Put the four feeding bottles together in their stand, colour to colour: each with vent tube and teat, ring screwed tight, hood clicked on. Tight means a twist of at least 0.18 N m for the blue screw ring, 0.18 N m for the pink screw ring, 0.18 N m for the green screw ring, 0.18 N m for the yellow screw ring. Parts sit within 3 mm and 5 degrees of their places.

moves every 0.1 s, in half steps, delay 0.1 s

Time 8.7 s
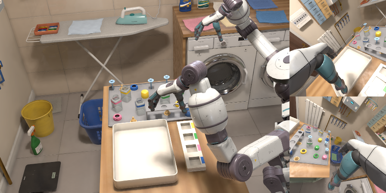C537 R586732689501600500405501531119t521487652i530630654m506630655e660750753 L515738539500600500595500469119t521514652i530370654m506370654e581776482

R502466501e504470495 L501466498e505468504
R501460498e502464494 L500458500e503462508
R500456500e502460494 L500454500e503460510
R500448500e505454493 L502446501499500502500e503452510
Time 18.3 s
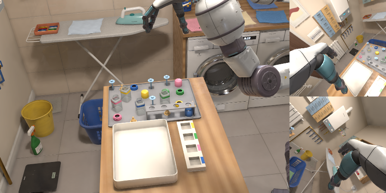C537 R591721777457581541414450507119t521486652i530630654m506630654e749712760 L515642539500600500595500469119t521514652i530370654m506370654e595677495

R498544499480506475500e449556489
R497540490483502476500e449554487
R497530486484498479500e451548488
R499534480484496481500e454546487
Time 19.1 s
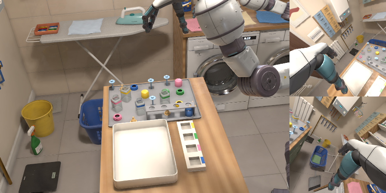C537 R593740771487598514403485518119t521486652i530630654m506630654e730733754 L514641540500600500595500469119t521514652i530370654m506370654e595677495

R502520477488492487500e468526488
R502514479489492489500e472520489
R501514481491492490500e476516489
R502512484492492493500e480514490
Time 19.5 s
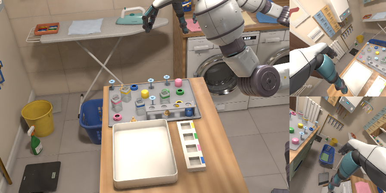C537 R594743766495600506401494514119t521486652i530630654m506630654e725737752 L515642539500600500595500469119t521514652i530370654m506370654e595677495

R501506485494494493500e484512492
R502508488496496494500e487510495
R501506492497498497500
hold
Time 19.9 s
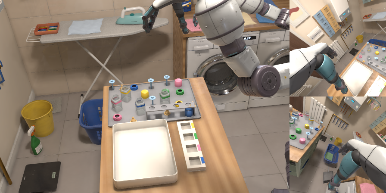C537 R594745763499600501400499509119t521486652i530630654m506630654e722740751 L515642539500600500595500469119t521514652i530370654m506370654e595677495

R500500500498500499500
hold
R500500500
hold
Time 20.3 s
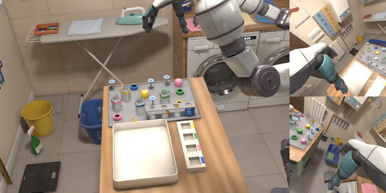C537 R594746762500600500400500509119t521486652i530630654m506630654e721740751 L515642539500600500595500469119t521514652i530370654m506370654e595677495

B501500501
B503501508
B507503520
B512505534
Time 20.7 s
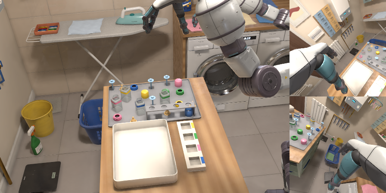C537 R589746760500600500400500506119t521486652i530630654m506630654e716740750 L515641535500600500596500471119t521514652i530370654m506370654e596677491

B517507545
B521509556
B524510564
B526511571
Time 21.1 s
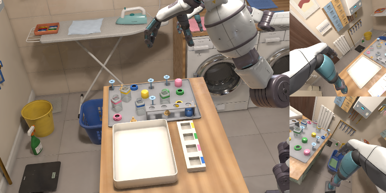C537 R555746735500600500400500491119t521486652i530630654m506630654e682740746 L517642501500600500599500487119t521514652i530370654m506370654e604677471

B528512576
B529513579
B529513579
B528513577
